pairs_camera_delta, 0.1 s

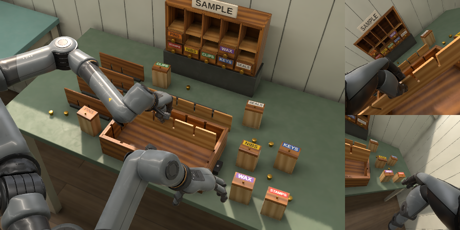R 66 212 1036, 0 69 72, 94 -24 24, 96, tips 17 -13 122, 29 106 123, 6 107 125, -18 107 121. L -29 8 1341, 2 64 77, -46 69 -56, 1, tips 17 -36 123, 24 -54 125, 6 -54 124, -13 -42 57. Base. Camera 1164, 0 -68 -73

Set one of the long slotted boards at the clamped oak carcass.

R: position x=+0 y=+0 z=+0 thumb thumb_x=+0 thumb_y=+0 thumb_z=+0 index index_x=+0 index_y=+0 index_z=+0 | L: position x=+0 y=+5 z=+5 rotation rx=+0.0 ry=+0.1 rz=+0.0 grip=-1 thumb thumb_x=+2 thumb_y=-14 thumb_z=-5 index index_x=-1 index_y=+8 index_z=-3 middle middle_x=+0 middle_y=+6 middle_z=-3 ring ring_x=+0 ring_y=+1 ring_z=+0 | base forward=+0 left=+0 turn_left=+0.0
